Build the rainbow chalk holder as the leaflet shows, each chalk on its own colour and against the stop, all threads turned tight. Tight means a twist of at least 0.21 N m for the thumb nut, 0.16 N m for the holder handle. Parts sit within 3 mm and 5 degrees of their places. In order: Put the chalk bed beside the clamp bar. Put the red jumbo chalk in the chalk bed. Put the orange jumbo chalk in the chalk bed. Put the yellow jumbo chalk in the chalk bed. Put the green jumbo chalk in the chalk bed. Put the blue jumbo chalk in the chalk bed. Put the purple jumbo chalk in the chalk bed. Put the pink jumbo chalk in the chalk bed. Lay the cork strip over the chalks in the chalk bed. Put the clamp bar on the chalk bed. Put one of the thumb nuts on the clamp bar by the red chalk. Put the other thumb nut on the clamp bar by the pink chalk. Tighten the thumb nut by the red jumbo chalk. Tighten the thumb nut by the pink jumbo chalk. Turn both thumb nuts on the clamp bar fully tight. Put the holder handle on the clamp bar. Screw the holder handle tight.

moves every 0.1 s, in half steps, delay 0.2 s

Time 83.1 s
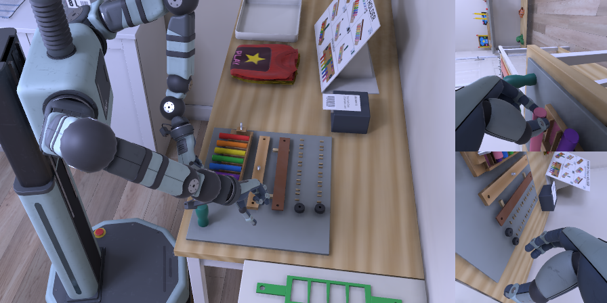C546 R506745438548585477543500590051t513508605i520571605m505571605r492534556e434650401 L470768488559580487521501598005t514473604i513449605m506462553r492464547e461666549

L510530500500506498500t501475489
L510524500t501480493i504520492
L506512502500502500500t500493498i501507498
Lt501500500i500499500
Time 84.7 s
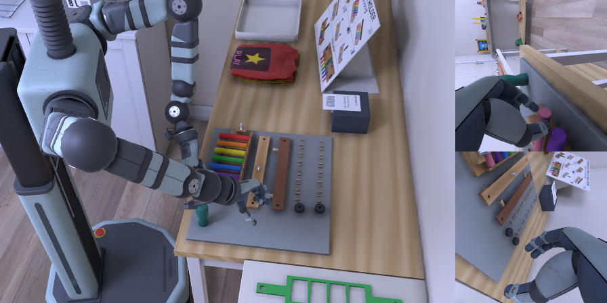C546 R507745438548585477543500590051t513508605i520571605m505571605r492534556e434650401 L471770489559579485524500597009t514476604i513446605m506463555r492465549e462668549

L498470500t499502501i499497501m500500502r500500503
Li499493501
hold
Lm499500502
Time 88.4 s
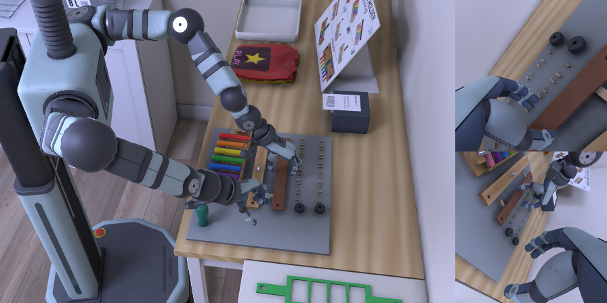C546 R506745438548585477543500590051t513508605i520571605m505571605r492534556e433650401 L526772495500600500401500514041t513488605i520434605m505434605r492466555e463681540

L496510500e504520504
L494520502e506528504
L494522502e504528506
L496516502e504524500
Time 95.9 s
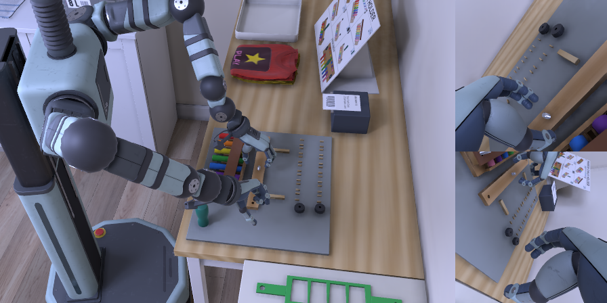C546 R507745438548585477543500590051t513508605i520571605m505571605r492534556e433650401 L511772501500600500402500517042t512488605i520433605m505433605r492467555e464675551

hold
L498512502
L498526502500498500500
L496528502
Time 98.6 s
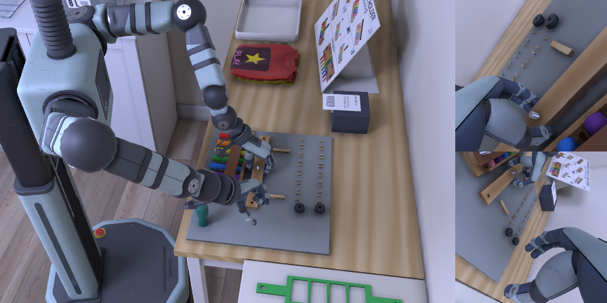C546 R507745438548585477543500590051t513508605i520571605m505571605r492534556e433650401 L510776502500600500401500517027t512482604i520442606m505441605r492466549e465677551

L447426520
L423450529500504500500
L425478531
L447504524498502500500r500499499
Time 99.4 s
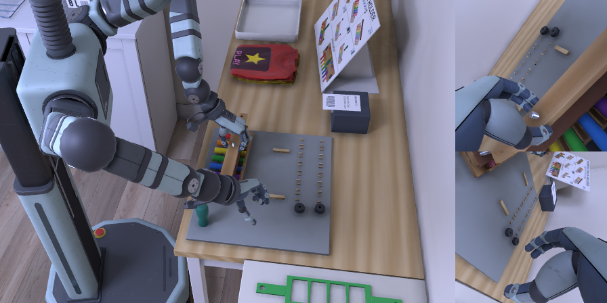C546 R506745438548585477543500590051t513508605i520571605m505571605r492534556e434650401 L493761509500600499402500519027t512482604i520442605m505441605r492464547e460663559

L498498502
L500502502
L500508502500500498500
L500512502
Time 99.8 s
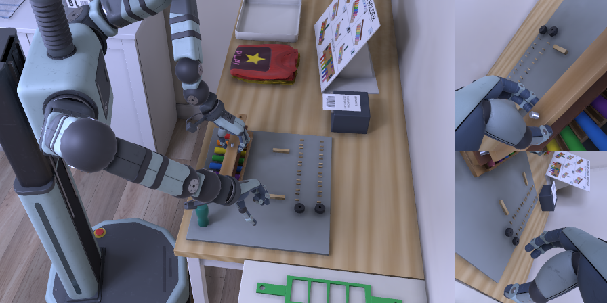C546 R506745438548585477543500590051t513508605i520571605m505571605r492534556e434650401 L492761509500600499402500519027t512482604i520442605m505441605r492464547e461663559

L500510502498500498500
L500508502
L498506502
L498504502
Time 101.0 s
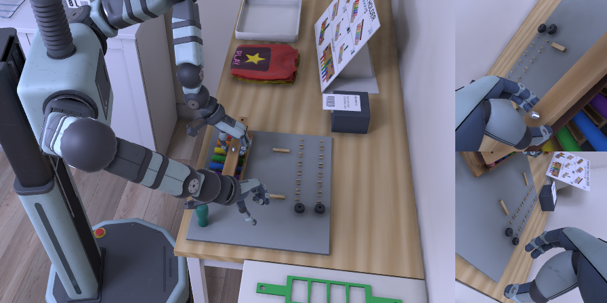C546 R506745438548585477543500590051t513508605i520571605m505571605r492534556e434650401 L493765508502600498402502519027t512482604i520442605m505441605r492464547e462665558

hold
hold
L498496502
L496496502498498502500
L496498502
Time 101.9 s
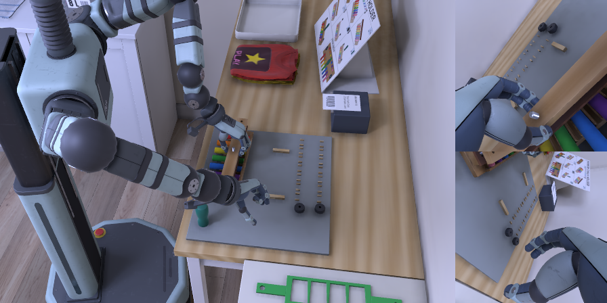C546 R506745438548585477543500590051t513508605i520571605m505571605r492534556e434650401 L493766509501600497402502518027t512482604i520442605m505441605r492464547e462666559

hold
L498508500
L498516500502500500500
L498516500
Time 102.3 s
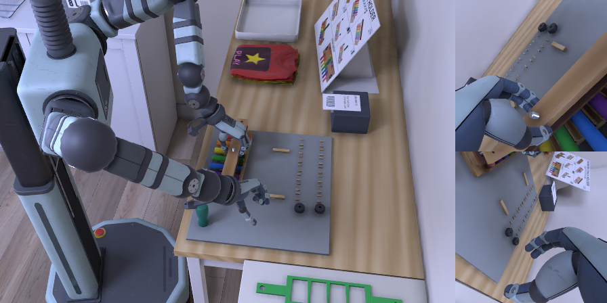C546 R506745438548585477543500590051t513508605i520571605m505571605r492534556e434650401 L493766509501600496402502518027t512482604i520442605m505441605r492464547e462667560

L498512502t501490498i500506499m500505499
L498506502t500496500i500502500m500502500
Lt500501500i500499500m500499500
L498500502
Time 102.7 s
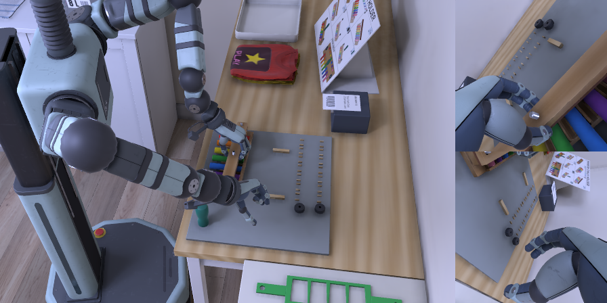C546 R506745438548585477543500590051t513508605i520571605m505571605r492534556e434650401 L493769508501600497402502518029t512483605i520442606m505441605r492464547e463669558

Li500499500m500499500
Lt500501500i500499500m500499500
Lt500503500i500497500m500497500
Lt500505500i500494500m500495500r500501502
Lt501503500r500501504
Lt501501500m500497500r500502505
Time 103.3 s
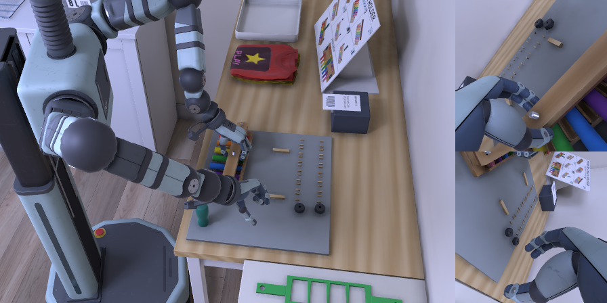C546 R506745438548585477543500590051t513508605i520571605m505571605r492534556e434650401 L493769508501600497402501518036t512486604i520437606m505437605r492465548e463669558

Lr500501505
Lr500500504
hold
hold
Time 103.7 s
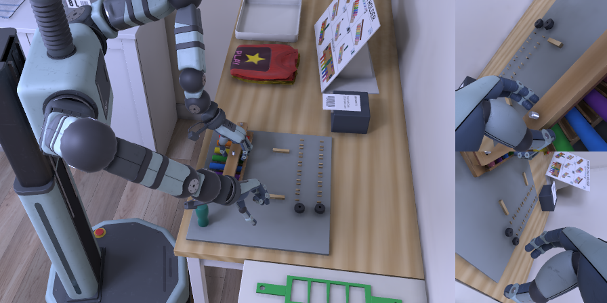C546 R506745438548585477543500590051t513508605i520571605m505571605r492534556e434650401 L493769508501600497402501518040t512487604i520434606m505434605r492466554e463669558

R523502517506506506500t500503500i500497500m500496500 L498468502r500500501e494484510
R551506532511516514500t500504500i500495500m500495500 L498436504e483456519
R572508545515522521500t500504500m500495500 L501416516502502498500e473440527
R584510555519526525500t500504500i500495500m500495500 L499414534506508496500e465438541
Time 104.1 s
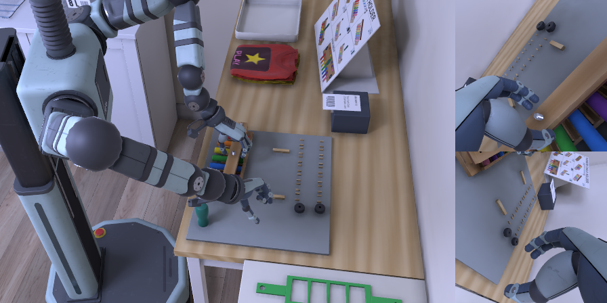C546 R512746441542588478548499588046t513510605i520569605m505568605r492534556e439651405 L493763509501600497402502518040t512487604i520434606m505434605r492466555e461664560

R590510559521528525500t500504500 L496440566512518494500e466454567
R588512559521528525500 L493472594518526491500e469476589
R588512557521528525500t500513498i499493499m500493498r500500498 L494488606520528489500e468492601
R588512555521528525500t500501500i500499500m500499500r500499500 L496492608520528487500
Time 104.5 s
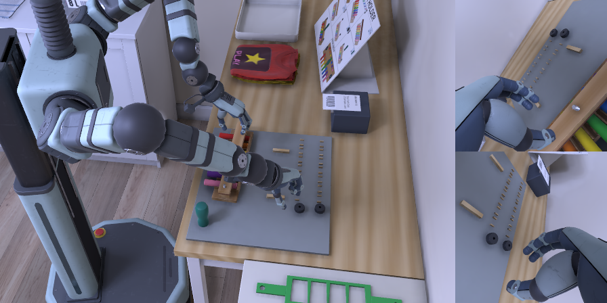C546 R531749452520597486565498576037t513514605i520564606m505564605r492534556e456656418 L493750522506600505405504530040t512487604i520434606m505434605r492466555e454654574

R582522551521528523500i500501500m500502500r500499500 L496492608520530487500
R570538543517524519500r500500501 L494492608520530489500
R541564525510514510500 L494492608520530489500
R512584508 L496492608520530489500
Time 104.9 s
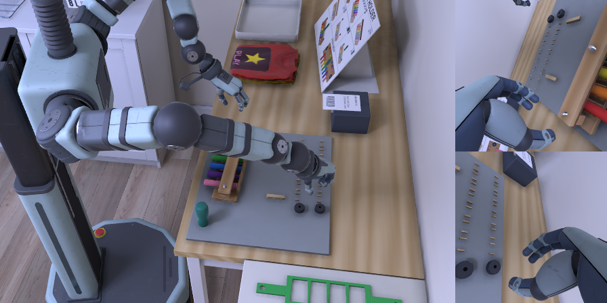C546 R548755464500600499579501562034t513516605i520563605m505563605r492533555e469671431 L493748546518597517414507551040t512487604i520434606m505434605r492466555e443655599

R500578498500500498500 L494492608522530487500e406546600
R498558498 L494490608522530487500e401554588
R498528498 L496492608522530487500
R498508500 L498494604520528487500
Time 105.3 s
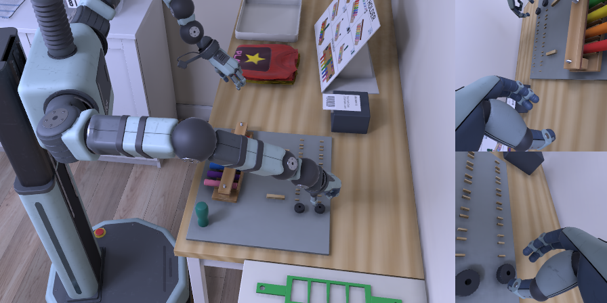C546 R550772465498600500580501560036t513515605i520563605m505564605r492534556e473684435 L493746571531592526428505569040t512487604i520434606m505434605r492466555e421665621

L497494586518524491500
L496494562514518493500
R498498496 L497496532508510496500
hold
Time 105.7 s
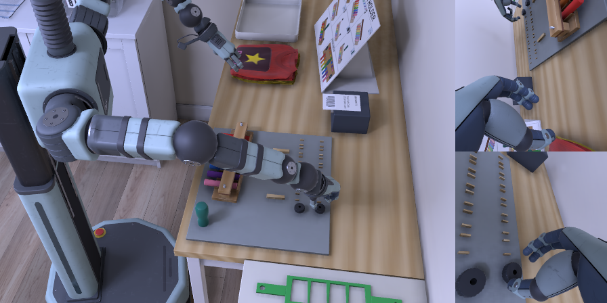C546 R550773465499600500580501560036t513515605i520563605m505564605r492534556e473685435 L493745590543585530442501581040t512487604i520434606m505434605r492466555e405676630

hold
hold
hold
hold
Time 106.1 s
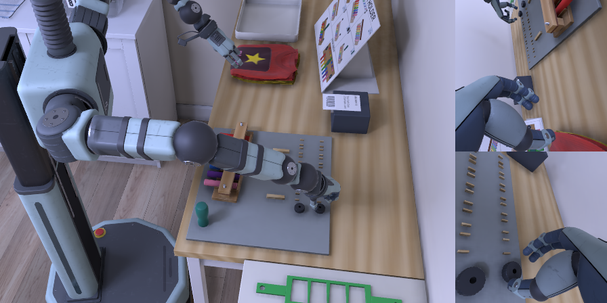C546 R550773465499600500580501560036t513515605i520563605m505564605r492534556e473685435 L493745591544585530443500582040t513487604i520434606m505434605r492466555e403677631

hold
R498498496
L496496498
hold
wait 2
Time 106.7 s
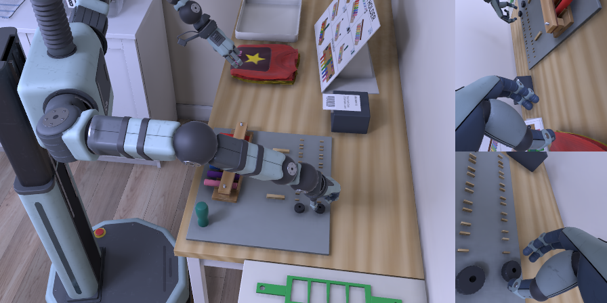C546 R550773464499600500580501560036t513515605i520563605m505564605r492534556e473685435 L493745591544585530443500582040t513487604i520434606m505434605r492466555e403677631

R496512500
R496524500
R496528500
R498520498
R498512498
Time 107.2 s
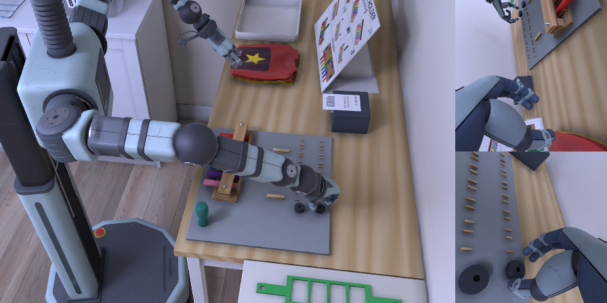C546 R549776465499600500580501560036t513515605i520563605m505564605r492534556e474688435 L493745591543585530443500582040t513487604i520434606m505434605r492466555e403677631

hold
hold
Rt500503500i500498500m500499500
Rt500507500i500495500m500495500
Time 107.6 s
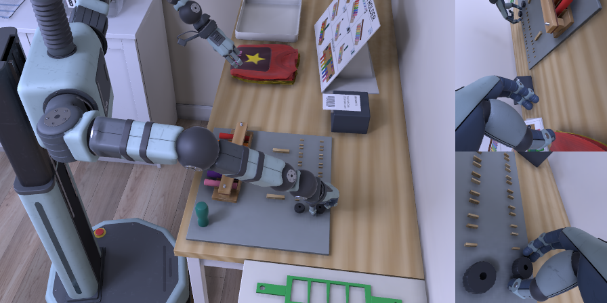C546 R550779465499600500580501560036t513515605i520563605m505564605r492534556e474690436 L493745591543585530443500582040t513487604i520434606m505434605r492466555e403677631

Ri500495500
Rt500506500i500495500m500495500
Rt500505500i500495500m500495500
Rt500500499i500499500
Rt500502499i500499500m501500500
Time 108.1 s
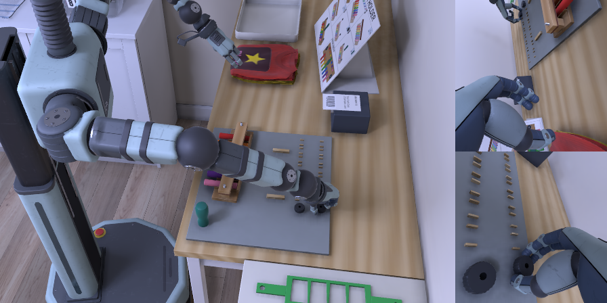C546 R550779465499600500580501560024t513522605i520558606m505558605r492534556e474689436 L493745591543585530443500582040t513487604i520434606m505434605r492466555e403677631

Rt501509498i499496499m500498499r500500499
Rt501516496i499493498m500495498r500500497
Rt501519494i499490497m499492497
Rr500500498
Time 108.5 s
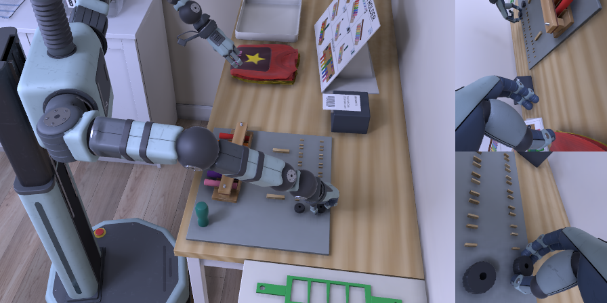C546 R550779465499600500580501560022t513522605i520558606m506557605r492534555e474689436 L493745591543585530443500582040t513487604i520434606m505434605r492466555e403677631

Rt502517495r500500498
Rt502516495r500500498
Rr500500498
hold
R498494498r500500498
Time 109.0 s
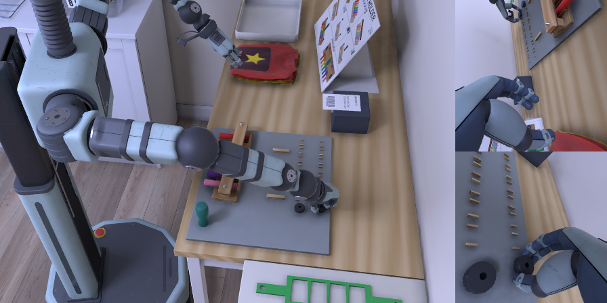C546 R550779465499600500580501560021t512524604i520557605m505557605r492534551e474690436 L493745591543585530443500582040t513487604i520434606m505434605r492466555e403677631

R498468498
R494442502
R483430519502496500500t503516495r500501498
R469434539500492500500
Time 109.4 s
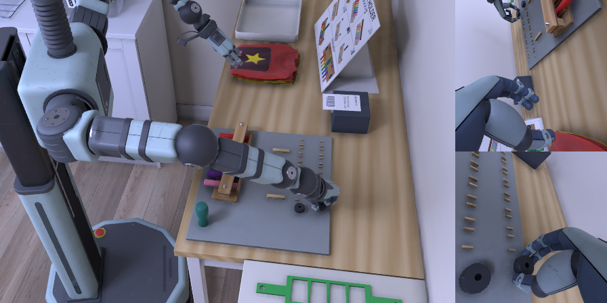C546 R549772465499600500580501560021t512524604i520557605m505557605r492534549e473684435 L493745591543585530443500582040t513487604i520434606m505434605r492466555e403677631

R454456562500488500500
R443480578500484500500
R437494584500482500500r500501499e499478520
R437494586500482502500e499482524
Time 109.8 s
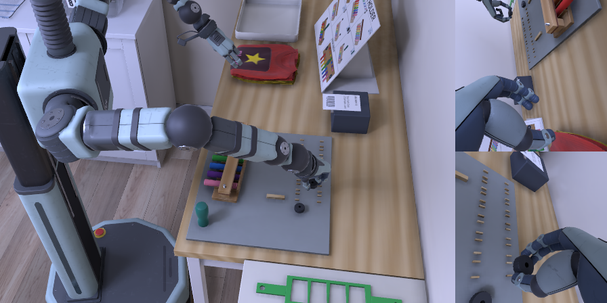C546 R541763478499600500574500567021t513524604i520557605m505556605r492535548e471672436 L493745591543585530443500582040t512487604i520434606m505434605r492466555e403677631

R437492586500482502500 L498498498
R437492586500482500500
R437492586500482500500
R437494586502482500500
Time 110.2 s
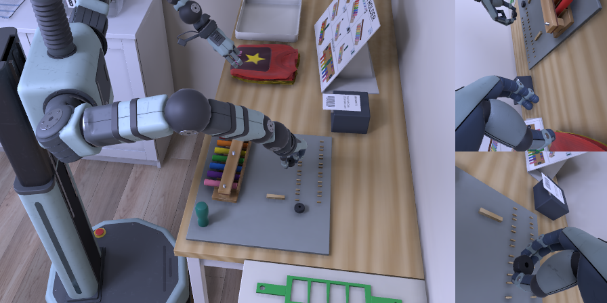C546 R527762497499600500564501576021t513524604i520557605m505556605r492536547e471667443 L493745591543585530443500582040t513487604i520434606m505434605r492466555e403677631

R437494584502482500500
R439492584500482500500
R439492584500484500500
R437492586500484500500
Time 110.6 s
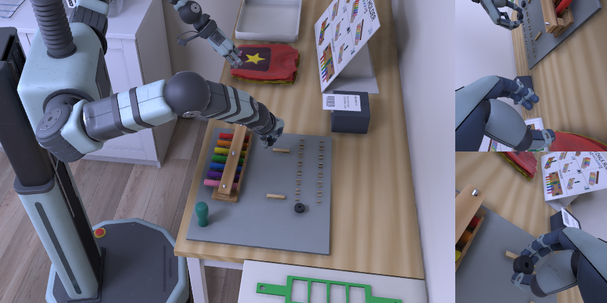C546 R514760516499600500553501585021t513524604i520557605m505556605r492536547e470664453 L493745591543585530443500582040t513487604i520434606m505434605r492466555e403677631

R437492584500482500500e496502552
R441496580500482500500
R456508558502488500500
R473520535502492500500
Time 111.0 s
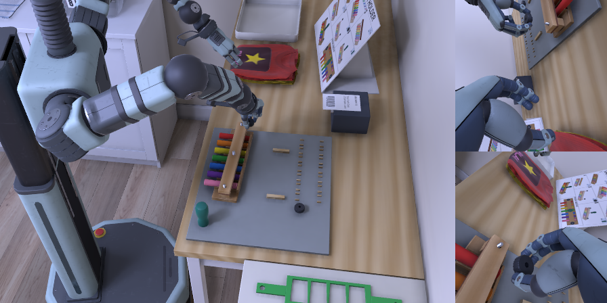C546 R501759535499600499542501591021t513524604i520557605m505556605r492536547e469664464 L493745591543585530443500582040t513487604i520434606m505434605r492466555e403677631

R487516515
R496504502
hold
hold
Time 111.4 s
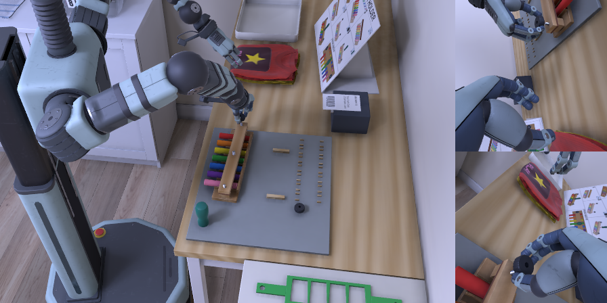C546 R498762540499600500539500592021t513524604i520557605m505556605r492536547e469666468 L493745591543585530443500582040t512487604i520434606m505434605r492466555e403676630

hold
hold
Rt501516495i498490497r500501500
R500500496
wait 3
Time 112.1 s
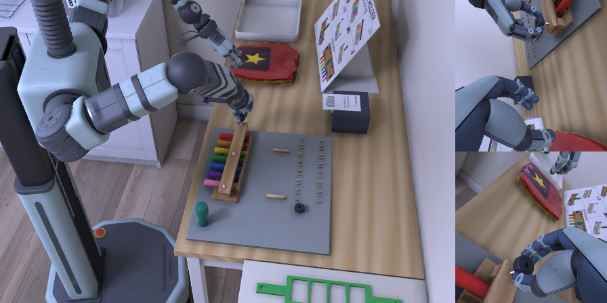C546 R498762540499600500539500592021t513524604i520557605m505556605r492537547e469666468 L493745591543585530443500582040t513487604i520434606m505434605r492466555e403677630

R500504496502500498500
R502512492
R502512494
R500508496
R498508498
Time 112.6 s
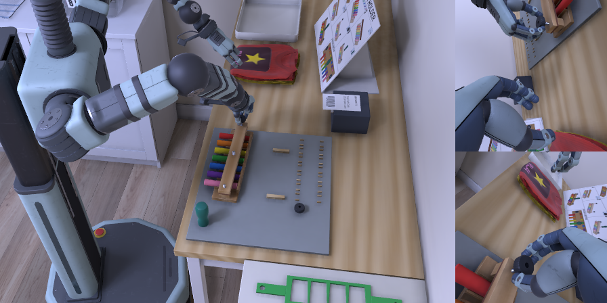C546 R499764539500600501539499592021t513524604i519557605m505556605r492537547e470668468 L493745591543585530443500582040t513487604i520434606m505434605r492466555e403677630

R498510498
R498506498502500500500
hold
hold
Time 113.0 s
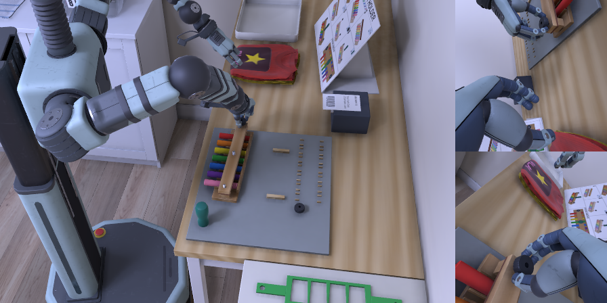C546 R499766540500600501539499592020t513523604i519557605m505556604r492537547e470669468 L493745591543585530443500582040t513487604i520434606m505434605r492466555e403676630

hold
R498496500498514500500
R498494502496532500500
R498496502498554500500
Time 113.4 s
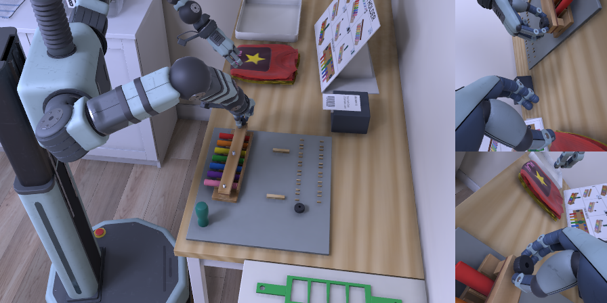C546 R499766540500600502540499592020t513523604i519557605m505556605r492537547e470669468 L493745591543585530443500582040t513487604i520434606m505434605r492466555e403676630

R498494500500566500500t501513496i499493498m500495498
R498494500500546500500t501504499i500498499m500498499
Rt501500500i500501500m500501500
Rt501500500
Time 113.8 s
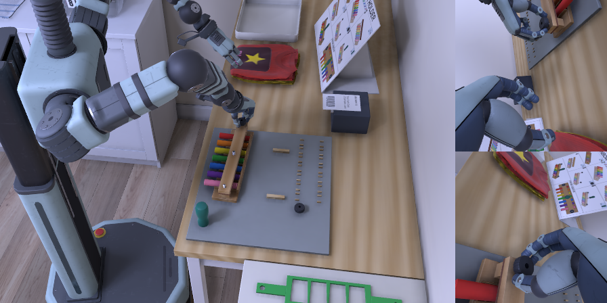C546 R498765540499600500572501570021t511523604i519557605m505556605r492537547e468667474 L493745591543585530443500582040t513487604i520434606m505434605r492466555e403677630

Rt501500500i500501500m500501500
Ri500502500m500501500
R498498498t501498500i500503500m500503500
R498498498500502500500t501494499i500505500m500505500r500499502
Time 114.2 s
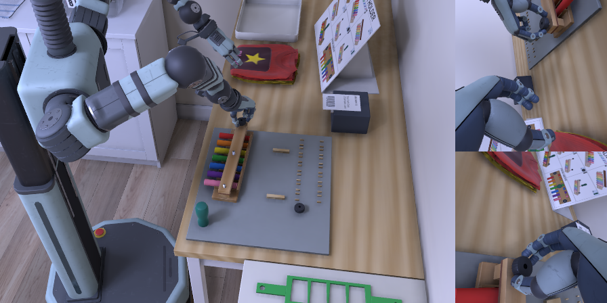C546 R499765540499600500574501567025t512521605i520558605m505557605r492537547e468667474 L493745591544585530443500582040t513487604i520434606m505434605r492466555e403676630

Rt501493499r500498505
Rt500496500m500503500r500498505
Rr500498505
Rr500499504
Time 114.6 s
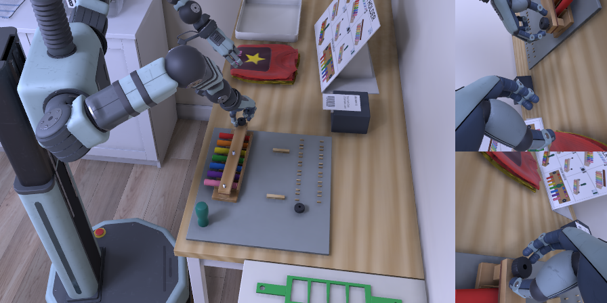C546 R499765540499600500575501567035t513515604i520563605m505562605r492535550e468667475 L493745591543585530443500582040t513487604i520434606m505434605r492466555e403676630

Rt500501500
Rr500500502
hold
R498496496
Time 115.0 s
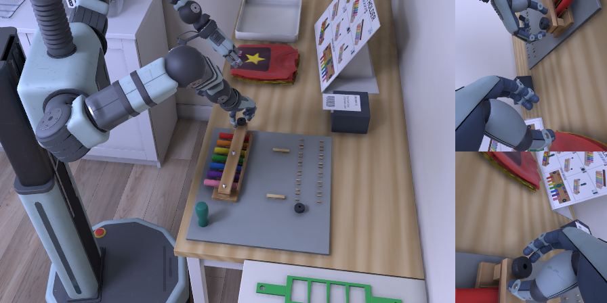C546 R499765540499600500575501567036t513515604i520563605m505563605r492534555e468667475 L493745591543585530443500582040t513487604i520434606m505434605r492466555e403676630

R505480484500496500500
R515466467500494500500
R528476439500490500500
R539494415500486500500e515500419
R547502404502484500500e515508413
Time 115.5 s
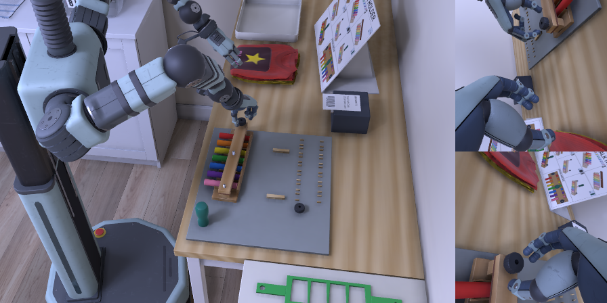C546 R501761535499600500572501569036t513515604i520564605m505563605r492534556e468663467 L493745591544585530443500582040t513487604i520434606m505434605r492466555e403676630

R546504402502484500500e511512420
R547504404500484500500
R547504406500484500500
R547504406500484500500
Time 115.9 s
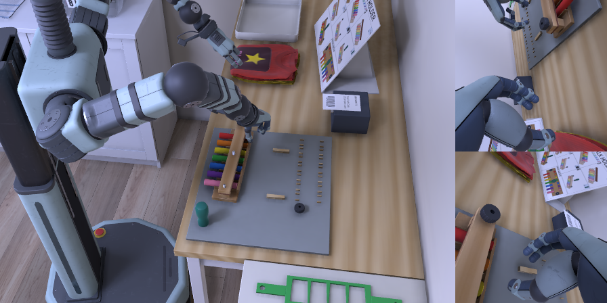C546 R511761515499600500564500577036t513515604i520564605m505563605r492534556e470664449 L493745591543585530443500582040t512487604i520434606m505434605r492466555e403677630

R547504404500484500500
R547504404500486500500
R547504404500486500500
R547504404500484500500
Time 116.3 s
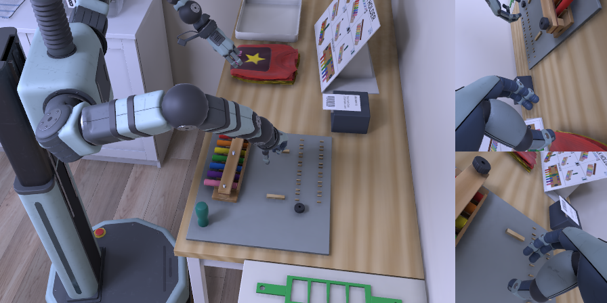C546 R522763494499600500554500584036t513515604i520564605m505563605r492534556e470667437 L493745591544585530443500582040t513487604i520434606m505434605r492466555e403677631

R547504406500484500500
R543512410500486500500
R537524421500486500500
R522538451
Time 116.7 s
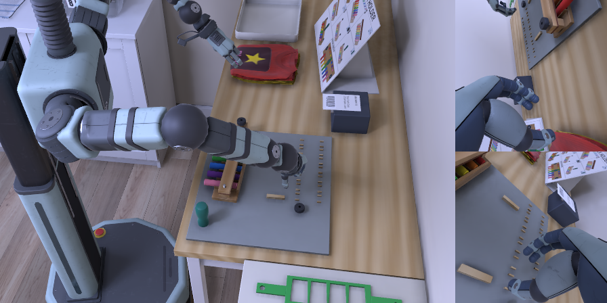C546 R532764474499600500544500590036t513515604i520564605m505563605r492534556e470675430 L493745591543585530443500582040t513487604i520434606m505434605r492466555e403677631

R505546484
R498530500
hold
hold
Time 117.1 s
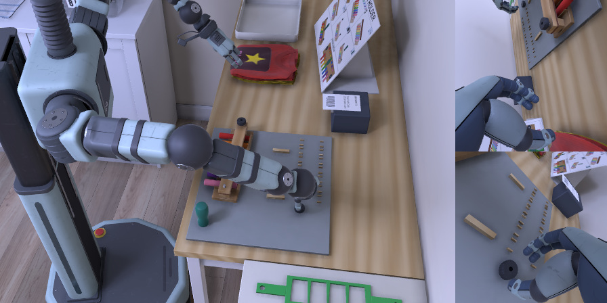C546 R536773465499600500539501592036t513515604i520564605m505563605r492534556e472684430 L493745591543585530443500582040t513487604i520434606m505434605r492466555e403677631

hold
hold
hold
R498498500
R498498502
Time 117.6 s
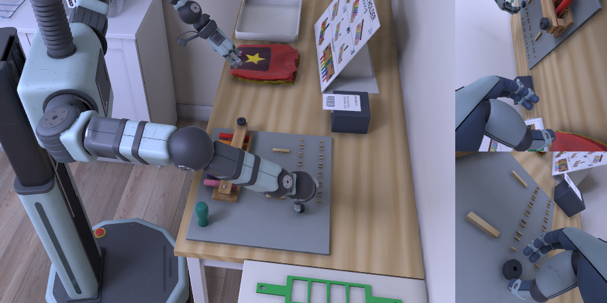C546 R536773465499600500540501592036t513515604i520564605m505563605r492534556e472684430 L493745591543585530443500582040t513487604i520434606m505434605r492466555e403677631

hold
hold
hold
R496512500
R496524500
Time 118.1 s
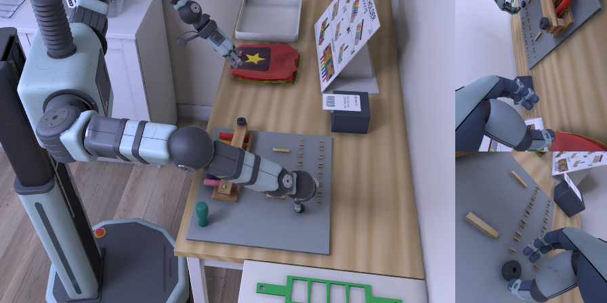C546 R536773466499600500540501592036t513515604i520564605m505563605r492534556e472684430 L493745591543585530443500582040t513487604i520434606m505434605r492466555e403677631

R498526500
R498518500
R496510500
R498502498
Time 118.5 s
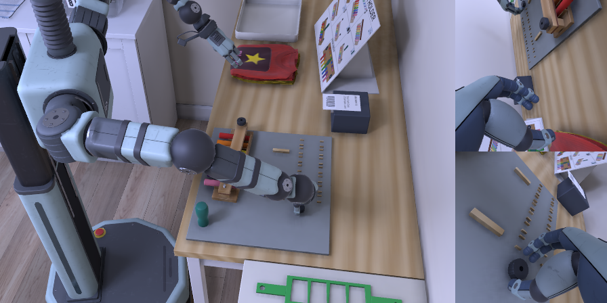C546 R536777466499600500540501592036t513515604i520564605m505563605r492534556e472688431 L493745591543585530443500582040t513487604i520434606m505434605r492466555e403677631

hold
Rt500502500i500499500m500499500
Rt500505500i500496500m500496500
hold
Rt500504500i500496500m500496500
